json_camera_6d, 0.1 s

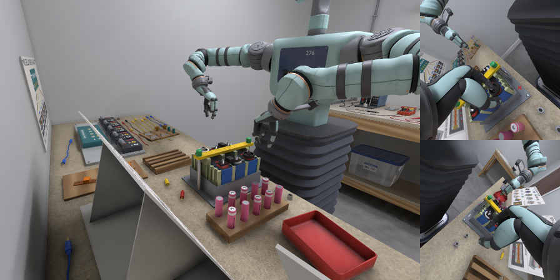R 0 -99 833, -2 94 34, 57 29 -77, 14, tips 12 21 104, 13 58 105, 5 37 63. L 161 10 630, -1 94 34, 57 28 -77, 14, tips 13 -21 104, 13 -58 105, 5 -37 62. Base. Camera 378, 2 -94 -34
{"right": {"position": [0.000, -0.099, 0.833], "rotation": [0.822, -0.179, 0.541, 0.569, 0.295, -0.768], "gripper": 0.014, "thumb": [0.012, 0.021, 0.104], "index": [0.013, 0.058, 0.105], "middle": [0.005, 0.037, 0.063]}, "left": {"position": [0.161, 0.010, 0.630], "rotation": [0.820, -0.187, 0.541, 0.573, 0.281, -0.770], "gripper": 0.014, "thumb": [0.013, -0.021, 0.104], "index": [0.013, -0.058, 0.105], "middle": [0.005, -0.037, 0.062]}, "base": [0.000, 0.000, 0.000]}

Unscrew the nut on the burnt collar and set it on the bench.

{"right": {"position": [-0.001, -0.099, 0.834], "rotation": [0.822, -0.179, 0.541, 0.569, 0.293, -0.768], "gripper": 0.014, "thumb": [0.012, 0.021, 0.104], "index": [0.013, 0.058, 0.105], "middle": [0.005, 0.036, 0.062]}, "left": {"position": [0.131, 0.012, 0.653], "rotation": [0.819, -0.183, 0.545, 0.574, 0.285, -0.767], "gripper": 0.014, "thumb": [0.013, -0.021, 0.104], "index": [0.013, -0.058, 0.105], "middle": [0.005, -0.037, 0.062]}, "base": [0.000, 0.000, 0.000]}
